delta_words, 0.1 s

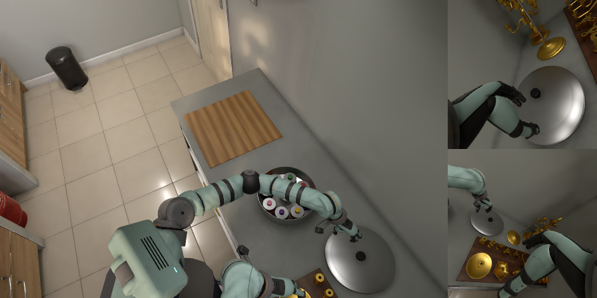R 67 865 132, 0 100 0, 100 0 -8, 81, tips 13 -10 103, 18 89 104, 3 90 105. L 337 1120 351, 0 100 0, -91 0 41, 46, tips 12 -10 105, 18 -69 105, 4 -69 105. Base. Camera 1232, -8 82 56, 100 9 0

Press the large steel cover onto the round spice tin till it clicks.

R right 0 tipaway 0 L right 32 down 6 near 24 ccw 8 open 3t500502500i500499500m500499500
